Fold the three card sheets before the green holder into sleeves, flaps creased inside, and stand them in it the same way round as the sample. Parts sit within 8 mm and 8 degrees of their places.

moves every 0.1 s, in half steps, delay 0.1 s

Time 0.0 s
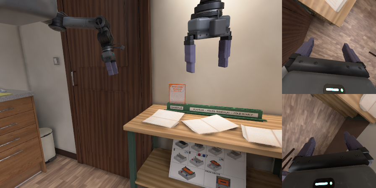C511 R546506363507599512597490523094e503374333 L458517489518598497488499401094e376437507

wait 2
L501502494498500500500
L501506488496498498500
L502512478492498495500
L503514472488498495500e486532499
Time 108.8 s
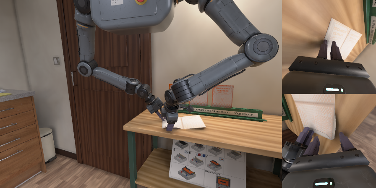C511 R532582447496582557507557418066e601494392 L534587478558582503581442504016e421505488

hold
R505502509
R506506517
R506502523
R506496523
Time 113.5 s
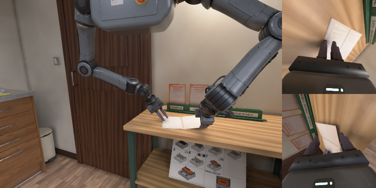C511 R574575439514560579490580441066e613479384 L534587478558582503582442504017e421505488

R506508501
R512514501
R518516504
R520518504
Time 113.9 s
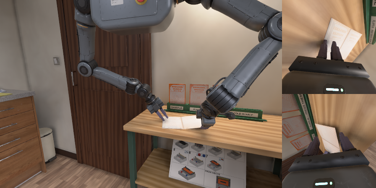C511 R576577439514560579490580441066e613479384 L534587478558582503582442504017e421505488

R515520512
R506518519
R504512522
R504504520
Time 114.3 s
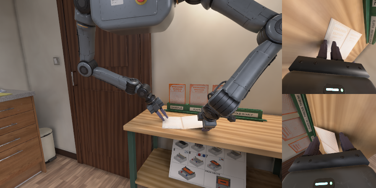C511 R578580443514560579490580441066e613480386 L534587478558582503582442504017e421505488

R500500520
R498498522
R494486518
R490470515
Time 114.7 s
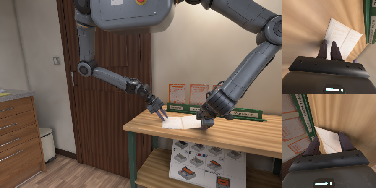C511 R578580447514560579490580440066e613481387 L534587478558582503581442504017e421505488

R484458517
R476452518
R466452519
R458456518
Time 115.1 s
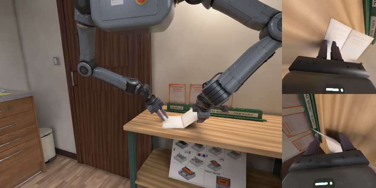C511 R574571451514561578490580440066e616478388 L535587478558582503581442504017e421505488

R448464517
R444474519
R440490516e460530482
R440504514
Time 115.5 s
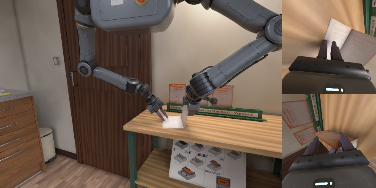C511 R562564455514560578490580440066e613481386 L535587478558582503581442504017e421505488

R447518509
R457526508
R469530505
R478530502 L496512498
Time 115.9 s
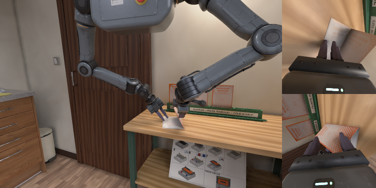C511 R552568458514560579490580441066e603488384 L535587478558582503581442504017e421505488

R488522501 L496502498
R494516499 L492490495500502502500
R496514500 L476484504500508500500
R496516500 L460478516500514500500
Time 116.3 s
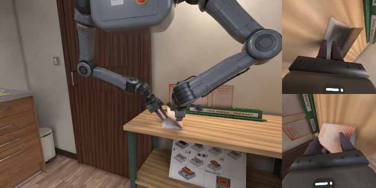C511 R549572458514560579490580441066e599492385 L533585477557582502582443503018e420505489

R496524502 L457472528500518500500
R496532502 L469466527500520500500
R500532500 L493464527500520500500
R504526498 L516468526500516500500
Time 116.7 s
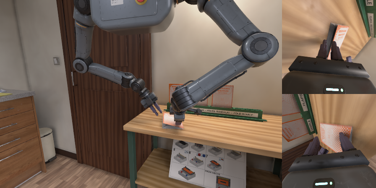C511 R548578458514560579490580441066e596494385 L525579482557582494582443491018e412500495

R504518498 L547480515498510500500
R502512500 L570496499
L591504491
L601506492
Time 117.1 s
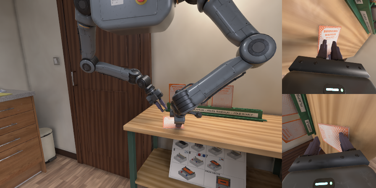C511 R549580458514560579490580441064e595495386 L537575484557582490581443487018e420500500

L600514488
L588524483
L566526482
L541522488
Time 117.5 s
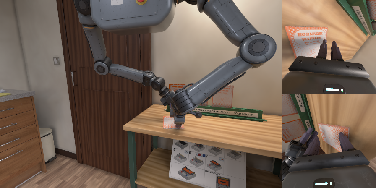C511 R549580458514560579490580441064e595495386 L558579481557582490581443487018e442504497

L519512494
hold
hold
hold
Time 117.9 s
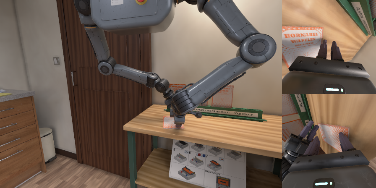C511 R549580458514560579490580441064e595495386 L562581480557582490581443487018e448504495

hold
hold
L502514500500498500500
L506528503500496500500
L504534500
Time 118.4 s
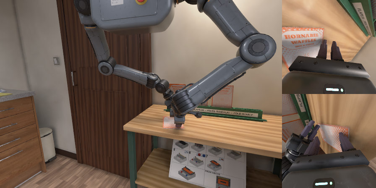C511 R549580458514560579490580441064e595495386 L562584480557582491581443488018e449504495

L502530500
L498522500
hold
L498504500
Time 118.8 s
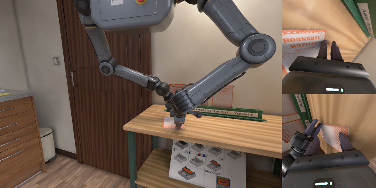C511 R549580458514560579490580441064e595494386 L563586480557582491581442488017e450504493

L500490504
L502490522
L506496543
L505512533
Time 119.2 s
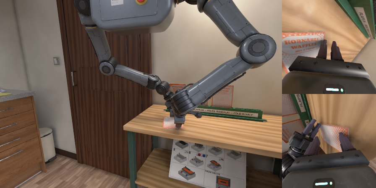C511 R549580458514560579490580441064e595495386 L563585484557582491581443488018e450504494

R500506498500500500463 L501524510
R500494498 L498524498
R502484502498500500500 L498524498
R512490521494498501500 L498520498
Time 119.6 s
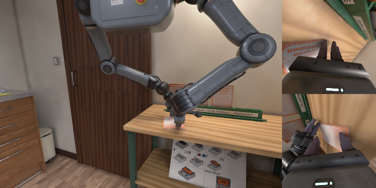C511 R548579458514560579490580441057e595494386 L564587487557581491581442488016e452503495

R522504542490496501500 L498518498
R523516556492496501500 L498516498
R513522555e509512535
R507526535e497514528
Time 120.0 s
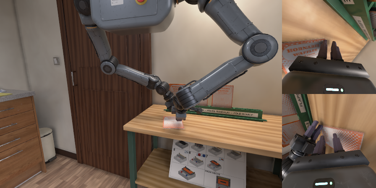C511 R552581468512564576491576436027e599494390 L564586487557582491581442488017e452503496

R501526510 L498514498
R500518496 L496498500
L488480499
L454472499
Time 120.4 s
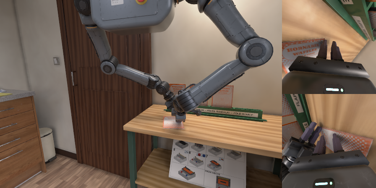C511 R553584471511564576490577437026e599496393 L563585487557582491581443488018e452503496

L417474502
L398480500
L396480496500500500526
L399482482500498496500
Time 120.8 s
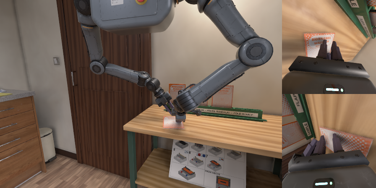C511 R553584471511564576490577437026e599496393 L546580487557582491581443488018e435503499

L405486467501494490500
L419490444502490480500
L435492429503486470500
L442494420503484466500
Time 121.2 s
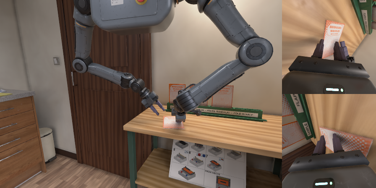C511 R553584471511564576490577437026e599496393 L527577478565576496575434492042e411500495

R498508496 L444494416503482466500
R491510491496500500500 L444494414503482466500
R480510482492500499500 L444494412505484466500
R463510470488500501500 L442494412505484466500
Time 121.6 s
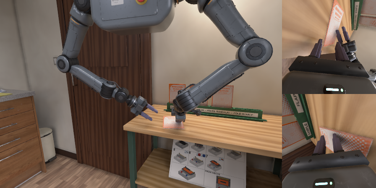C511 R552584471512564576491576436026e598496393 L515575460582557507557418498044e396499478

R450512461486500503500 L440496412503482466500e485502424
R444512456485500505500 L442496414503482466500
R442512454483498504500 L446496418505482466500
R442512454484498502500 L453506427503482466500
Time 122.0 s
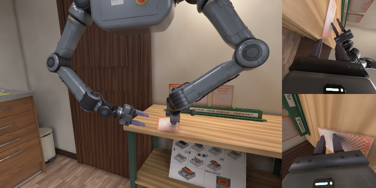C511 R543585464511571570489571430026e594497391 L503574441592534520534406501044e392499461

R442512454484500502500 L462518440503484466500
R450512459486500503500 L479534464505486470500e569518394
R457510464488498503500 L496550483504488476500e591518396
R463510468488498503500 L500556496502490480500e611516412
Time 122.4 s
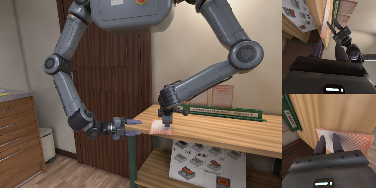C511 R533585456511577563489564424026e587499388 L496580431594511531511401501044e402502439

R467510473490500503500 L500552498502492484500e618516443
R472510477492500503500 L498536498501494490500e599514474
R483510484 L496516498498498496500
L496506500
